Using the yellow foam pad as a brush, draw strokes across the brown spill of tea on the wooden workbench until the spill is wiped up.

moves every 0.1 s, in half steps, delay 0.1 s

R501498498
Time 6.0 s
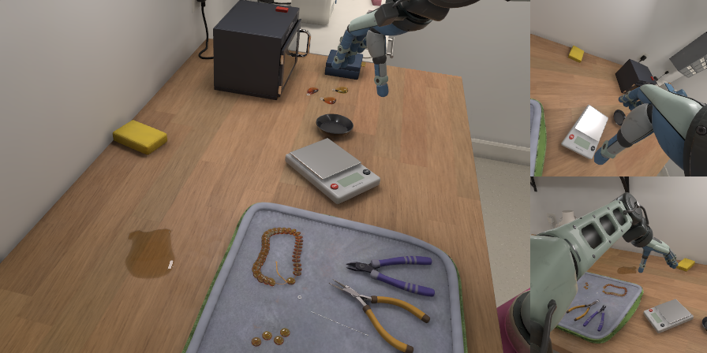C538 R541584415499600500449500586081t513490603i518589604m503590605r489590602l476588586e661539380

R492502504500496500500
R477506509503490500500
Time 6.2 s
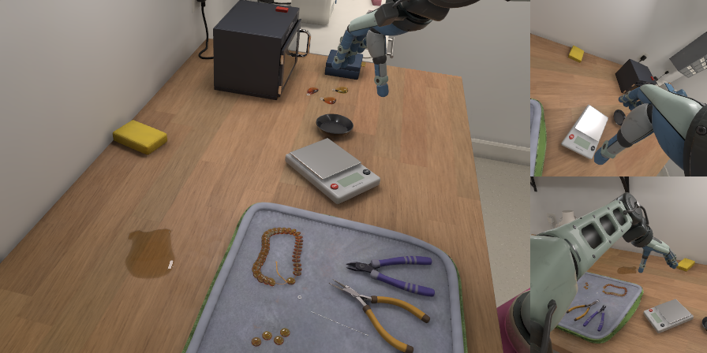C538 R541584415499600500449500586081t513490603i518589604m503590605r489590602l476588586e661539380

R457512517506480499500
R445516522506472499500
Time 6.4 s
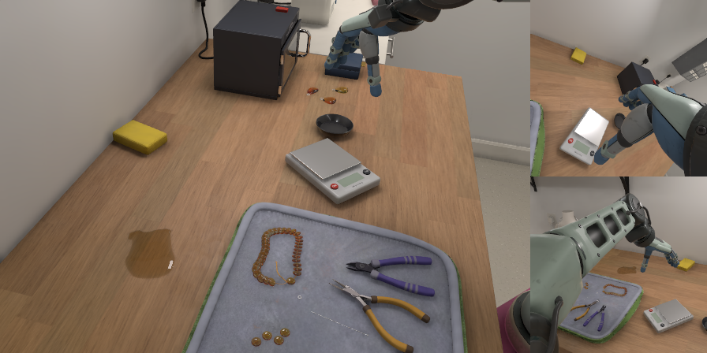C538 R537585417499600501445499583081t513490603i518589604m503590605r489590602l476588586e659539381

R441518524506468499500
R442516522506466499500
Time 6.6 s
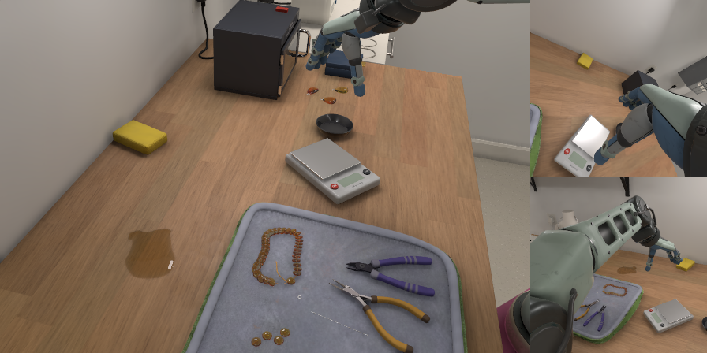C538 R531587420500600503435498576081t513490603i518589604m503590605r489590602l476588586e655539383

R445514522506466499500
R448514522508466499500
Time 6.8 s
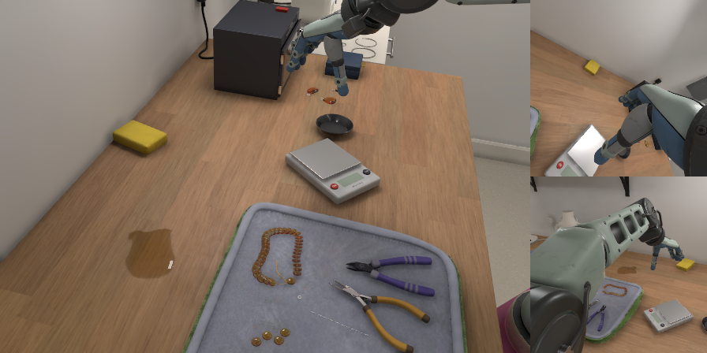C538 R524589422500600505426496567081t513490603i518589604m503590605r489590602l476588586e650539385

R449514520508464499500
R453512518507464501500
